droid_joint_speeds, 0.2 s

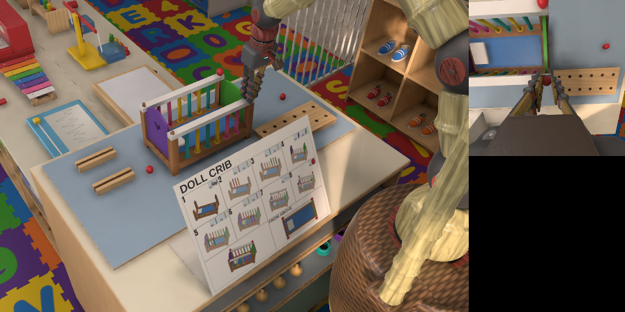R joints -3 21 30 82 1 40 -3, 674 35 189, 11 1 -99, 9 -100 0, 19. Torso joints 231. Base. Camera -225 736 1037, 58 -42 -70, -55 -84 5

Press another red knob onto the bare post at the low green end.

[0.00, -0.01, 0.00, 0.01, 0.00, 0.00, 0.00, 0.77, 0.000, 0.000, 0.000, 0.00]
